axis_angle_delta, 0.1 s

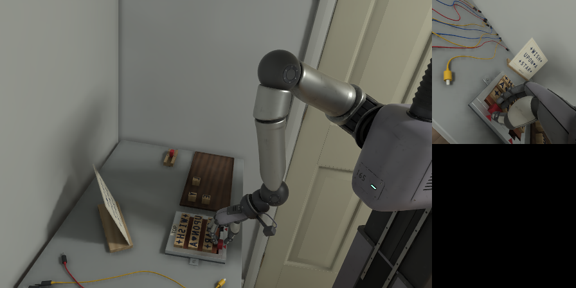R 397 -118 841, 5 -2 -100, 94 -35 5, 15, tips 12 26 104, 20 54 105, 5 54 105, -9 36 47. Base. Camera 681 500 1495, -30 -82 -48, -95 27 14

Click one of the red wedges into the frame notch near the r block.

position: -1.0 0.4 0.5; rotation: 0.22 0.97 0.10 2.4; gripper: 1.6; thumb: 0.0 -0.1 0.0; index: 0.0 0.0 0.0; middle: 0.0 0.0 0.0; ring: 0.0 -0.2 0.6
base: 0.0 0.0 0.0
